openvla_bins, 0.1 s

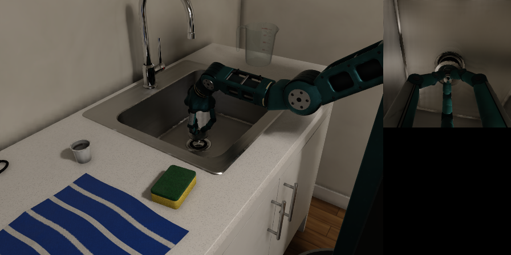R 22 3 1125, -5 80 60, 49 54 -69, 16, tips 0 -14 152, 15 8 152, -16 9 152. Camera 1420, -3 -84 -54

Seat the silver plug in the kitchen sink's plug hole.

128 135 132 128 128 128 2 128 128 128 128 128 128 128 128 128
